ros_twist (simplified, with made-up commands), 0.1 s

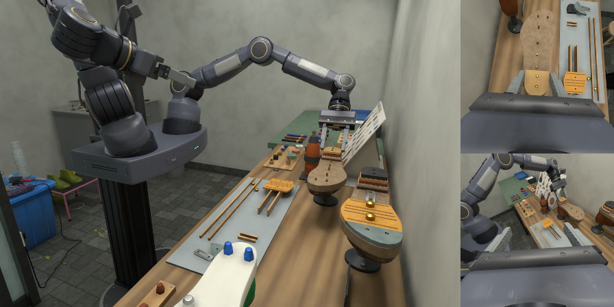R 317 -221 1203, 35 85 -41, 90 -42 -11, 110. L 659 114 971, 0 -62 -78, -100 0 0, 51. Base. Camera 728 -788 1249, -41 85 -33, 90 43 -2

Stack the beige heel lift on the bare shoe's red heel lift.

right_twist: {linear: {x: 0.000, y: 0.000, z: 0.000}, angular: {x: 0.00, y: 0.00, z: 0.00}}
right_gripper: {position: 0.110}
left_twist: {linear: {x: 0.000, y: 0.000, z: 0.000}, angular: {x: 0.00, y: 0.00, z: 0.00}}
left_gripper: {position: 0.042}
cmd_vel: {linear: {x: 0.000, y: 0.000}, angular: {z: 0.00}}
